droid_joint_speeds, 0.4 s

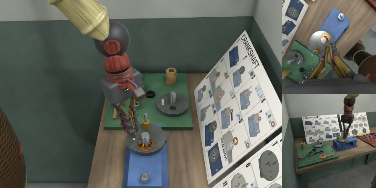R joints 15 10 36 98 -5 30 -120, 544 -154 142, 9 -7 -99, -94 -33 -6, 5. Torso joints 302. Camera 418 -713 743, 21 74 -64, 95 -31 -4

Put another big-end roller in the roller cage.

[0.02, 0.05, -0.01, -0.05, 0.00, 0.01, -0.02, 1.00, 0.000]
